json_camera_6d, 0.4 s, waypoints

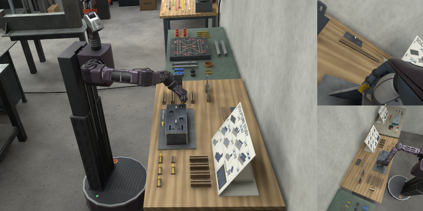R 157 -30 2040, 16 83 54, 90 10 -43, 0, tips 12 33 104, 20 45 106, 5 45 105, -8 34 51, -17 32 46. Base. Camera 1246, -7 -83 -56
{"arm": {"position": [0.157, -0.030, 2.040], "rotation": [0.411, -0.549, 0.728, 0.898, 0.104, -0.428], "gripper": 0.000, "thumb": [0.012, 0.033, 0.104], "index": [0.020, 0.045, 0.106], "middle": [0.005, 0.045, 0.105], "ring": [-0.008, 0.034, 0.051], "little": [-0.017, 0.032, 0.046]}, "base": [0.000, 0.000, 0.000]}

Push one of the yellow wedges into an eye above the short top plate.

{"arm": {"position": [0.159, -0.029, 2.038], "rotation": [0.411, -0.549, 0.728, 0.898, 0.103, -0.429], "gripper": 0.000, "thumb": [0.020, 0.073, 0.075], "index": [0.014, 0.022, 0.092], "middle": [0.004, 0.026, 0.091], "ring": [-0.008, 0.034, 0.051], "little": [-0.016, 0.032, 0.046]}, "base": [0.000, 0.000, 0.000]}
